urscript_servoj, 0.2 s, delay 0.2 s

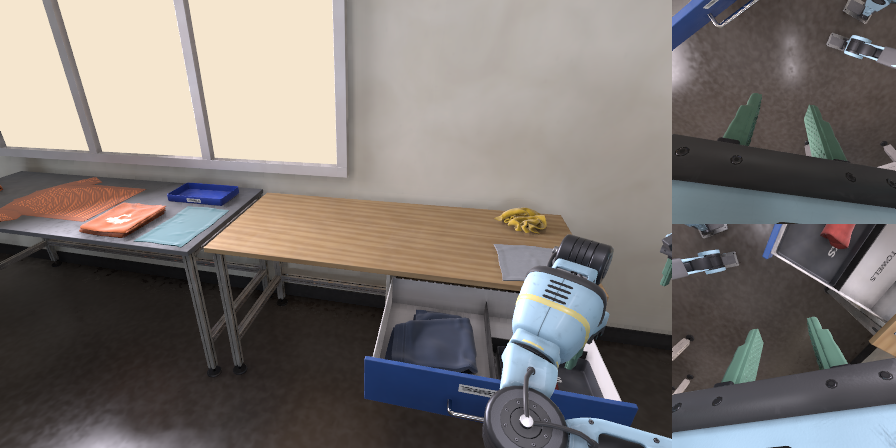R joints 103 45 -58 116 96 -116 -19, 423 -221 475, 0 0 -100, 100 -1 0, 51. L joints 103 45 -60 116 96 -115 -13, 421 218 473, 0 1 -100, -99 -11 0, 49. Torso joints 451. Base. Camera 100 829 1031, 81 -39 -44, -44 -90 -3
servoj([1.7916, 0.7856, -1.0169, 2.0173, 1.6717, -2.0189, -0.3369]) # right
rq_move(137) # right
servoj([1.8058, 0.7889, -1.0417, 2.0247, 1.6791, -2.0071, -0.2235]) # left
rq_move(141) # left
set_torso([0.451])
set_base([0.000, 0.000, 0.0000])

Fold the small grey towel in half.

servoj([1.7919, 0.7846, -1.0172, 2.0173, 1.6716, -2.0190, -0.3360]) # right
servoj([1.8054, 0.7899, -1.0415, 2.0248, 1.6792, -2.0070, -0.2244]) # left
set_base([-0.002, -0.017, 0.0195])
